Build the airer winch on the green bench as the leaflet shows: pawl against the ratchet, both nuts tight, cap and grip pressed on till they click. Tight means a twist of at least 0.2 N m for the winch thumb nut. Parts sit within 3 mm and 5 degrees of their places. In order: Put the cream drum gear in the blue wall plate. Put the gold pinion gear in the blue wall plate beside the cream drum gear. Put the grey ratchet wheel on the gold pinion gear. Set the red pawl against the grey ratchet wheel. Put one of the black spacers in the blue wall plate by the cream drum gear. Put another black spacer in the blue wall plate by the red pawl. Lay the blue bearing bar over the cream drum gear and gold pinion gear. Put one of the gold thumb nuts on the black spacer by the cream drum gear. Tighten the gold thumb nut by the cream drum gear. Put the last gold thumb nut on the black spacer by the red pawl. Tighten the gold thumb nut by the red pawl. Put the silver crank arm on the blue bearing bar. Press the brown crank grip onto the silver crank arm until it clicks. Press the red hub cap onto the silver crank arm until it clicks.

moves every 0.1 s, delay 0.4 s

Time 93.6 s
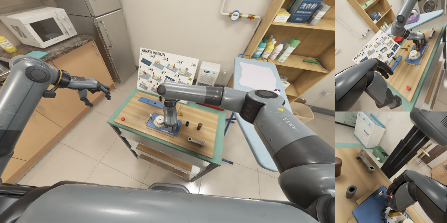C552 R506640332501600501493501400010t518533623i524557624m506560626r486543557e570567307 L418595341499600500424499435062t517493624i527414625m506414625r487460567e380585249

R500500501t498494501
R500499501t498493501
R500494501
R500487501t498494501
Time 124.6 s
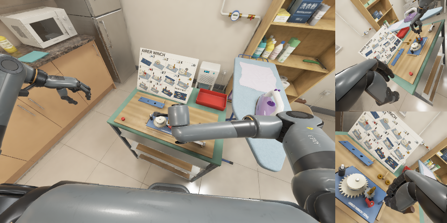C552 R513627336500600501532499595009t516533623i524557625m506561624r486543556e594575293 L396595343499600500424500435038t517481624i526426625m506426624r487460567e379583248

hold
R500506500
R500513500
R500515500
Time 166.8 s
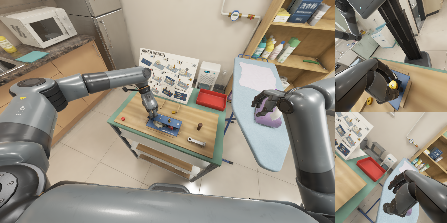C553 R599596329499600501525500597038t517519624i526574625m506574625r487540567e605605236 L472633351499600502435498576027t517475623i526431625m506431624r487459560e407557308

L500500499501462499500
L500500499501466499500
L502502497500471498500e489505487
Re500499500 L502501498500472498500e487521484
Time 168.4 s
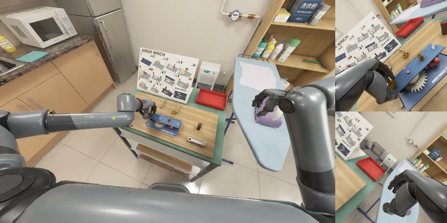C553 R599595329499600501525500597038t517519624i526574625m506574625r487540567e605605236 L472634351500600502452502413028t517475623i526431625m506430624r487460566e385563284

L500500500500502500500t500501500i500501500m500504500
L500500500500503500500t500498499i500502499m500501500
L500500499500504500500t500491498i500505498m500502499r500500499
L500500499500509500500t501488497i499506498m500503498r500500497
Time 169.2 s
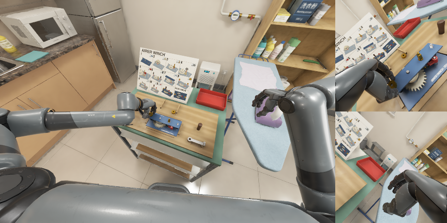C553 R599595329499600501525500597038t517519624i526574625m506574625r487540567e605605236 L472634351499600501447500415021t517472623i525435625m506434624r487460566e385562285

L499501501500531501500t501487497i499508498r500500497
L498501501500531501500t501486496m500506498
L498500501500531501500r500499497
L499501501499533501500i499509498
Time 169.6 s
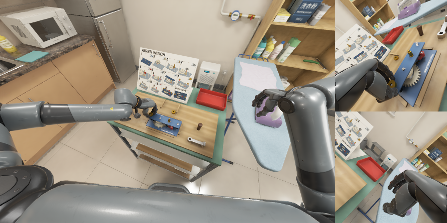C552 R599595329499600501525499597038t517519624i526574625m506574625r487540567e605605236 L472634351499600501422499437019t517471623i525435624m506434624r487460562e385555287

L499501502499540501500r500499498e518512519
L500501501499550501500
L500501501499555501500
L500500501498555501500t500487496r500499499e538516528
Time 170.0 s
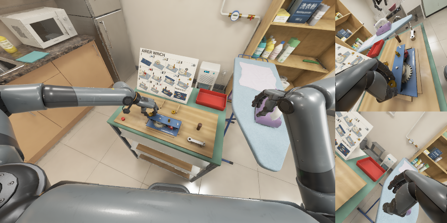C552 R598595329499600501525499597038t517519624i526574625m506574625r487540567e604605236 L471635351499600502402499478019t518470623i525435625m506435624r487459559e390547294

L500500501499555502500
L501500500499556502500
L501500500499556502500e544505521
L500500500499556502500
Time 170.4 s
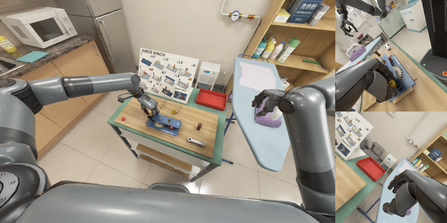C552 R599595329500600501525499597038t517519624i526574625m506574625r487540567e605605236 L472634351499600502411499545019t518470623i525435625m506435624r487458557e400554303

L500500500500556502500
L501499499500553502500e524498508
L501499499500535502500
hold
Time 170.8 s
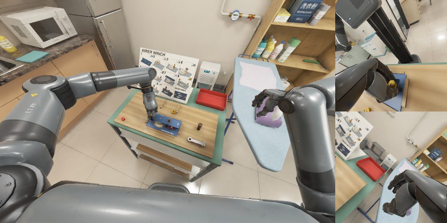C553 R599595329500600501525500597038t517519624i526574625m506574625r487540567e605605236 L472634351500600501472499596019t517471623i525436625m506435624r486458557e417558313

L500499499500503501500
hold
hold
L500499499500500500500t500488497i500506498m500504499
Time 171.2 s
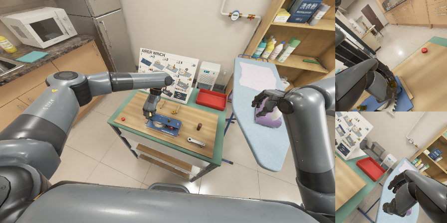C553 R598596329499600501525500597038t517519624i526574625m506574625r487540567e604605236 L472635351500600501538499592019t517471623i525436625m506435624r486458556e426557316

L500499499500499499500t500495499i500502499m500502499
L500499499500498499500t500501500i500499500m500499500
L500499499500495500500t500501500i500499500m500499500
L500498499500487500500t500502500i500498500m500498500
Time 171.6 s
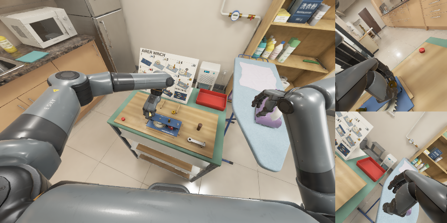C553 R599596329499600501525500597038t517519624i526574625m506574625r487540567e605605236 L472635351499600501543500590019t517471623i525436625m506435624r486458556e427557316

L500497500500477500500t500502500i500498500m500497500
L499497500500463500500i500498500m500498500e484499495
L499497500501451499500i500497500r500500501
L499499500500446499500i500497500r500501504e467498487
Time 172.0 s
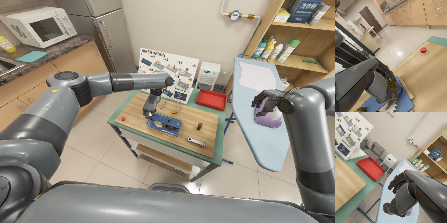C553 R599596329499600501525500597038t517519624i526574625m506574625r487540567e605605236 L472635351500600500540500592022t517473623i525435625m506434624r486458556e427558316

L499500500500445499500t500501500m500499501r500501505
L499500500500445499500r500501505e459493479
L499500499500446499500r500501505
L500499499500446499500r500501505
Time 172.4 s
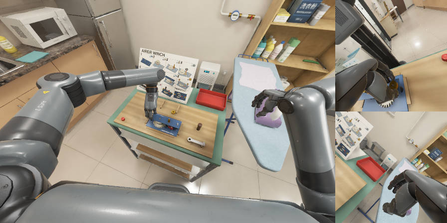C553 R598596329499600501525500597038t517519624i526574625m506574625r487540567e604605236 L472633351500600501489499599026t517475623i525432625m506432624r486458557e419558314

L500499499501447498500e466483473
L499500499501453498500
L499500499501459499500r500500501e483477483
L500501499500462499500
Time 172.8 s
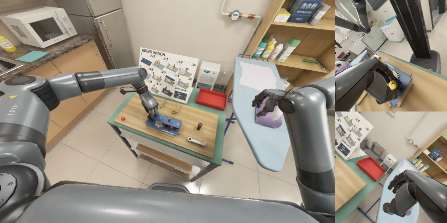C552 R599595329499600501525500597038t517519624i526574625m506574625r487540567e605605236 L472633352499600501427499568029t517475623i526430625m506431625r487459562e403555306

L501500499500467499500
L502501498500471499500e491500489
L503501497501473499500e486518485
Re500499499 L502503497501471499500e485533482
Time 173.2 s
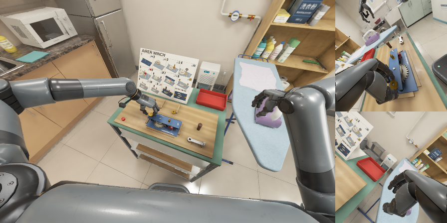C552 R599595329499600501525500597038t517519624i526574625m506574625r487540567e605605236 L472633352499600501400499501029t517476623i526430625m506431625r487460566e392547296

L500502499501465499500
L500503499501460499500
L501501500501469499500
L502500501501486500500
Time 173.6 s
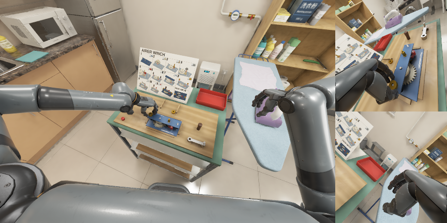C553 R598595329499600501525500597038t517519624i526574625m506574625r487540567e605605236 L472633351499600499414499450029t517476623i526430625m506431625r487460567e388546291

L501500501
hold
Lt500499500i500502500m500502500
Lt500496500i499506500m500505500
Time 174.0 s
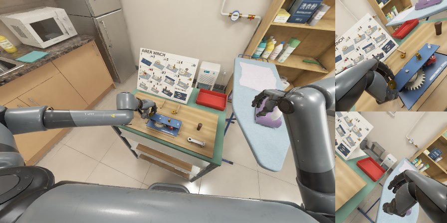C552 R599595329499600501525500597038t517519624i526574625m506574625r487540567e605605236 L472635351500600500446500416029t517476623i526430625m506431625r487460567e385560286

L500500499501501501500m500505500
L500500499501502501500t500496500i499506500m500506500
Lt500499500i500502499m500501499
L500501500500502500500t500494498i500504498m500504498r500500499
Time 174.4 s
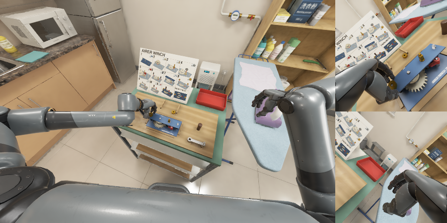C553 R599595329499600501525500597038t517519624i526574625m506574625r487540567e605605236 L472635351500600500451500413028t517475623i526430625m506431625r487460567e385561286

L500501499500504500500t501487497i500506498m500506497r500500497
L500500499500509500500t501486496i499507498m500507497
L500500500500516500500t501491498i500505499m500505498r500500497
L500500500500523500500t500492498r500500497
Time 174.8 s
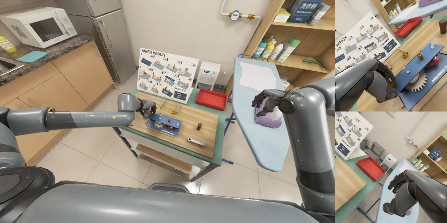C553 R598596329499600501525500597038t517519624i526574625m506574625r487540567e605605236 L472635351499600501450501413022t517473624i525435625m506435625r487460567e385561286

L499500500500528501500r500500497
L499500500500530501500t500490497r500500497
L498500501500531501500t500489497i500506498m500506498r500500497
L498501502500531501500t501487496i499507498m500507497
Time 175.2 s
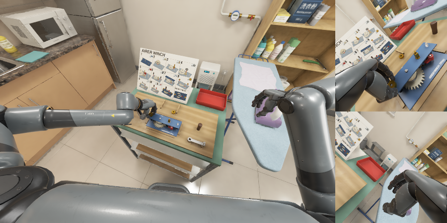C552 R599595329499600501525500597038t517519624i526574625m506574625r487540567e605605236 L472635351499600501441500419019t517471623i525436624m506435624r487460564e385558286

L499501502499530501500r500499498e511498513
L499500501499530501500m500506498r500499498
L499501501499537501500t499487496
L499501501499545502500
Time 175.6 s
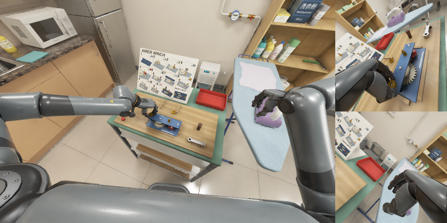C552 R598595329499600501525499597038t517519624i526574625m506574625r487540567e605605236 L472635351499600502411500455019t517471623i525436624m506435624r487460560e388548291

L500500501499552501500t499488497i499508498r500499499
L500500501499554501500e535516527
L500500501499555502500
L500500501499555502500
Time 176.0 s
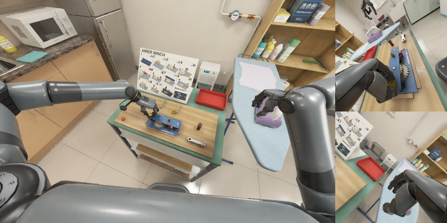C552 R599595329499600501525499597038t517519624i526574625m506574625r487540567e605605236 L472635351499600502400499501019t518471623i525435624m506436624r487459557e392550297

L500500500499556502500e543505522
L500500500500556502500
L500500500500556503500
L500499500500555503500e527498509
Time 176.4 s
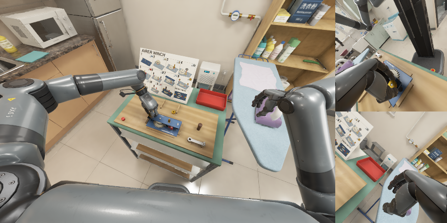C553 R599595329500600501525499597038t517519624i526574625m506574625r487540567e605605236 L472635351500600502430499572019t518471623i525435624m506436624r486458556e406557307

L500499500500543502500
L500499500500521502500
hold
hold
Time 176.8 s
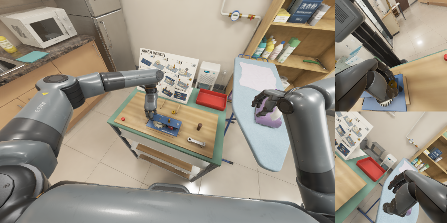C553 R598596329500600501525500597038t517519624i526574625m506574625r487540567e605605236 L472635351500600501505499600019t518471623i525436624m506436624r486458556e422559314

hold
hold
Lt499487496r500499500
L499499499
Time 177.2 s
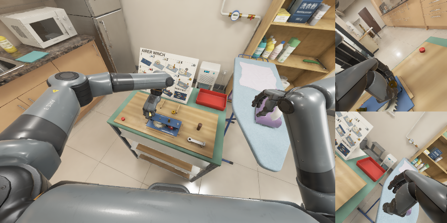C553 R599595329499600501525500597038t517519624i526574625m506574625r487540567e605605236 L472635351499600501543499590019t518471623i525436624m506436624r486458556e427558316

hold
hold
L500498499
hold
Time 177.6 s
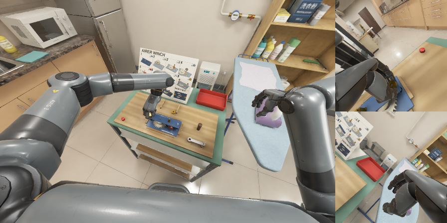C553 R599595329499600501525500597038t517519624i526574625m506574625r487540567e605605236 L472635351499600501543499590019t517472623i525436624m506436624r486457556e427558316

Lt500489498i500505499m500504499
L500498499500501499500t500496499i500502499m500501499
L499498499499500499500t500501500i500499500m500499500
L499499500499498499500t500501500i500499500m500499500
L500499500500495500500t500501500i500498500m500498500
L500498500500487500500t500502500i500497500m500497500
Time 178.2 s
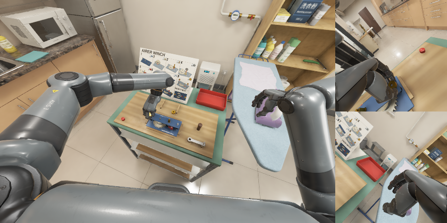C553 R599595329499600501525500597038t517519624i526574625m506574625r487540567e605605236 L472634351499600501543500590019t516472623i525436624m506436624r486457556e426558316

L500497500500477500500
L499497500500463499500i500498500m500498500e485498496
L499498499500452499500i500498500r500502504
L499498500500446499500i500498500m500499500r500501505
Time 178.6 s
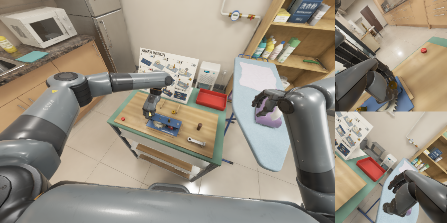C553 R599595329499600501525500597038t517519624i526574625m506574625r487540567e605605236 L472634351500600500540500592023t516474624i525435624m506434624r486457556e426558316

L499500499500446499500m500499500r500501505e462496483
L499500500500445499500r500501505
L500500499500445499500r500501505
L500500499500445499500t501500500r500501504e461487473
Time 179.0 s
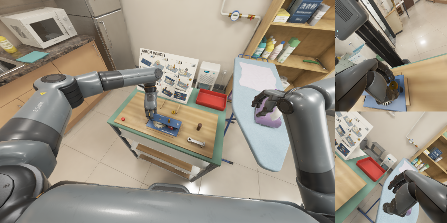C553 R598596329499600501525500597038t517519624i526574625m506574625r487540567e604605236 L472633351500600501480499598028t516476623i525432624m506432624r487458558e419558314

L499500499500446499500
L499499499501453499500
L500500499501459499500e482479482
L501500499501463499500
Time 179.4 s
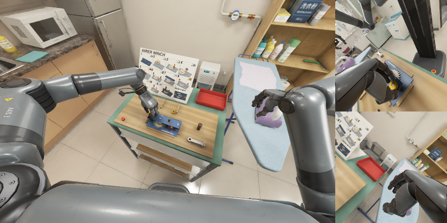C553 R599595329499600501525500597038t517519624i526574625m506574625r487540567e605605236 L472633351499600500414499552029t516476623i526431624m506431624r487459565e403556305

L501501499501467499500
L502502498500470498500
L502501498500472498500e487518485
Re500503503 L502502497500470499500e486535481
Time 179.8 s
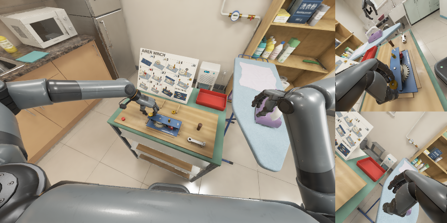C552 R599596329499600501525500597038t517519624i526574625m506574625r487540567e605605236 L471634352499600500401499486029t517476623i526430624m506431624r487460566e392548296

L501503498501464500500e488546479
L501502500501459500500
L500501500501470499500
L501500501502487499500
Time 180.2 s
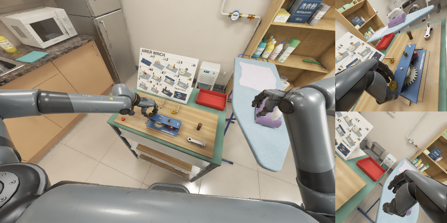C552 R598595329499600501525500597038t517519624i526574625m506574625r487540567e605604236 L471633351500600499417499444029t517476623i526430624m506431624r487460566e387547291

hold
hold
L499500500
hold
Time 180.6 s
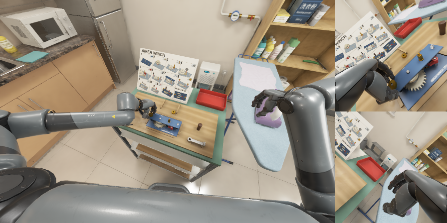C552 R599596329499600501525500597038t517519624i526574625m506574625r487540567e605605236 L471635351500600499450500414029t517476623i526430624m506431624r487460566e385563285

L500500499500501501500t500496500i500504500m500504500
L501500499500501502500t500495500
L501500499500501502500i500504500m500505500
L500500500500502501500t500496500i500505500m500505500
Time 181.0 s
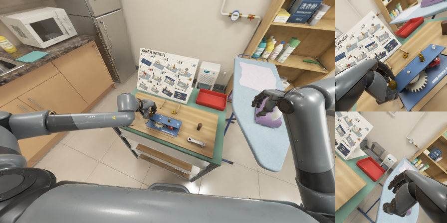C553 R599596329499600501525500597038t517519624i526574625m506574625r487540567e604605236 L472635351501600501452501412029t517476623i526430624m506431624r487460566e385564284

L500500500500503500500t500499500i500501500m500501500
L500500499500503500500t500493498i500503499m500503498r500500499
L500500499500506500500t501487496i500505498m500505497r500500497
L500500500500513500500t501485496i499507498m500507497
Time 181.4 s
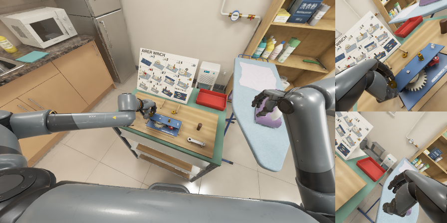C553 R598596329499600501525500597038t517519624i526574625m506574625r487540567e604605236 L472635351498600501450500413022t517472624i525434625m506434625r487460566e385564285

L500500500499520500500t501486496i499508498m500508498r500500497
L500500500499527500500t501488497i499507498m500507498r500500497
L500500500499532500500t501490498i500505499m500506499
L499500500500533501500t501488497i500506499m500506498r500500497
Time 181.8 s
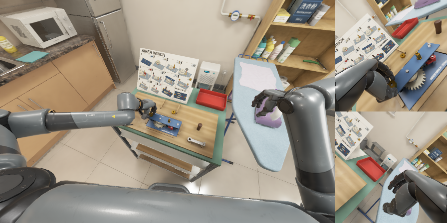C553 R599596329499600501525500597038t517519624i526574625m506574625r487540567e604605236 L472635351498600501443500418019t517470623i525435624m506435624r487459564e385563285

L498501501500532501500t501486496m500507497
L499501501500532501500i499507498r500499497
L499501501499532501500e513498516
L499501501499539501500r500499498
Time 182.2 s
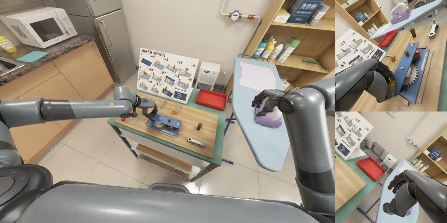C552 R599596329500600501525499597038t517519624i526574625m506574625r487540567e605605236 L472635351498600500415499447019t517471623i525435624m506436625r487459561e386555288

L499501501499548501500e525515524
L500501501498554501500
L500501500498556501500t500486496r500499499
L500500500498555501500e540511527
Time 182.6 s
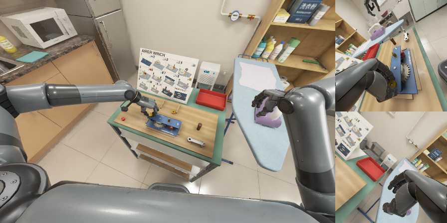C552 R598596329499600501525499597038t517519624i526574625m506574625r487540567e604605236 L472635351498600501400498493018t518470623i525435625m506436624r487459558e390550294

L500500500499555502500
L500500500499556502500
L500500499499556502500e539503517
L500500499499555502500
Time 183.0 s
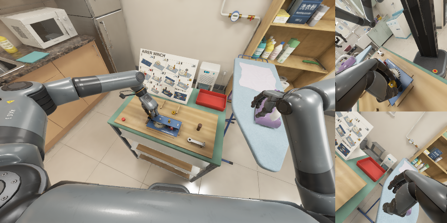C552 R598597329500600501525499597038t517519624i526574625m506574625r487540567e604605235 L472636351499600501419499558018t518470623i525435624m506436624r487458557e403558305

L500499499499556502500
L500499499500541502500e518497506
L500499498500519502500
L499499498
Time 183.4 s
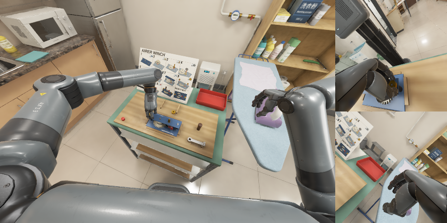C553 R599595329500600501525500597038t517519624i526574625m506574625r487540567e604605236 L472634351500600501487499599018t518470623i525435624m506436624r486457556e419558313

L499499499
Lt499486496m500506498
L499499499500500500500t499493498i500503499m500503499
L499499499500500499500t501500500i500499500m500501500
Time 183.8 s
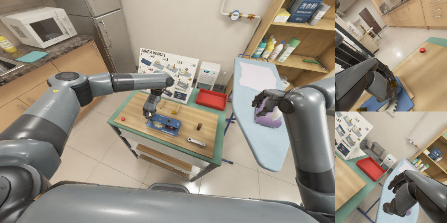C553 R598596329499600501525500597038t517519624i526574625m506574625r487540567e604605236 L472635351499600500543500590018t518471623i525435624m506436624r486457556e427558316

L499499499500499499500t501501500m500499500
L499499499500497500500t500501500i500498500m500498500
L500499500500490500500t500501500i500498500m500497500
L500498500501481500500t500502500i500497500m500497500
